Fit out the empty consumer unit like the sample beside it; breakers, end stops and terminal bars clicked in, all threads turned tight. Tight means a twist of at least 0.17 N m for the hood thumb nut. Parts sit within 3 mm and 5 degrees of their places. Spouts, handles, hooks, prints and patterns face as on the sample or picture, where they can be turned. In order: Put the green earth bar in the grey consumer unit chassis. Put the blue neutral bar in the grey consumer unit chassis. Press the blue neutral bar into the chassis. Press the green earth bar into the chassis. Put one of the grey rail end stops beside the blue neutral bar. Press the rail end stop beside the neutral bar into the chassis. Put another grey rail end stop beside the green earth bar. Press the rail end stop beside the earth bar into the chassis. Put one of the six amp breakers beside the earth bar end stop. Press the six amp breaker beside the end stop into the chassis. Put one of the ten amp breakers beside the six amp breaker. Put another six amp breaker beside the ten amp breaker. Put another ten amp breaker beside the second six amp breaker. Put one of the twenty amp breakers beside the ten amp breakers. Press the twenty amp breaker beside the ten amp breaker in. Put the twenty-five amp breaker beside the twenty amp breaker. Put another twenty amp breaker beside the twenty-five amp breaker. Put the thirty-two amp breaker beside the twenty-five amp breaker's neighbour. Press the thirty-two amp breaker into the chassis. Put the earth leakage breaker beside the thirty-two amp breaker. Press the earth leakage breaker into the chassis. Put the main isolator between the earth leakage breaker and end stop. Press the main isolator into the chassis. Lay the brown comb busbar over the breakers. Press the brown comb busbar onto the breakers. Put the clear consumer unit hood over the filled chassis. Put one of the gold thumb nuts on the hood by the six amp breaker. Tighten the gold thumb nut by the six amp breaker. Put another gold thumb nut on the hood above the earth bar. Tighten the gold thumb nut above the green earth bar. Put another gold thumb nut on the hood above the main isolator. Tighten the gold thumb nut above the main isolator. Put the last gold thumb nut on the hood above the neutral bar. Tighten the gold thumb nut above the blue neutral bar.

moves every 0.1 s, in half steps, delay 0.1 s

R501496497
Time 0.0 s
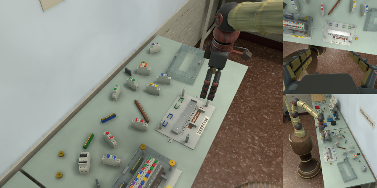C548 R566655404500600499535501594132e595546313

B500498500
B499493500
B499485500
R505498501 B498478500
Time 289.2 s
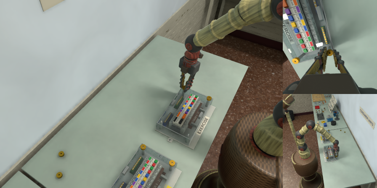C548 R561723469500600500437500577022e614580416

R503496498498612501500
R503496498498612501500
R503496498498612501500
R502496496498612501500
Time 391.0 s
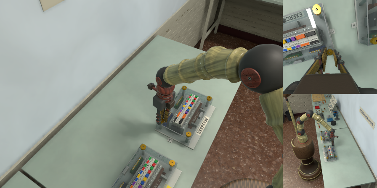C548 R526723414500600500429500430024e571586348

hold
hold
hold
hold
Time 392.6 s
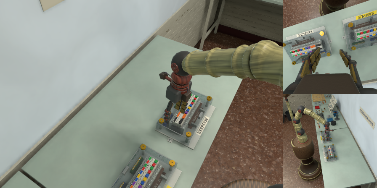C548 R537693399500600501429500430078e588571324

hold
hold
hold
hold
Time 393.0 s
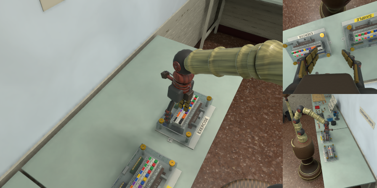C548 R538691398500600500429500430090e589571322

hold
hold
hold
hold
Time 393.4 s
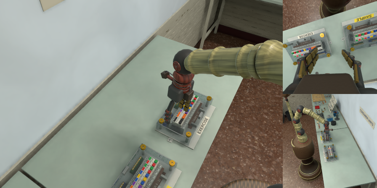C548 R538691398500600500429500430090e589571322

hold
hold
hold
hold
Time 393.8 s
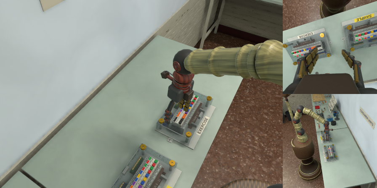C548 R538691398500600500429500430090e589571322

done
